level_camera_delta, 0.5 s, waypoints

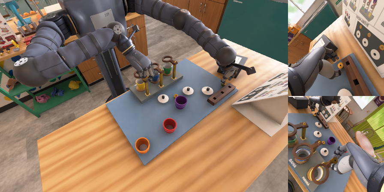R -37 423 456, -1 100 0, 84 0 -55, 22, tips 14 27 124, 24 64 126, 6 66 125, -10 43 56, -22 41 51. L 384 537 504, 0 100 0, -79 0 -61, 36, tips 15 -21 124, 24 -72 125, 6 -72 126, -10 -40 66, -21 -39 60. Base. Camera 589, -8 78 62, 99 10 0

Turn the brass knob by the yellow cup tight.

R500500499500397501515t500493500i500509500m500507500r500498507l501498505 L500500500500500500499t500500499i500500500m500500500r500500500l500500500 B500500500
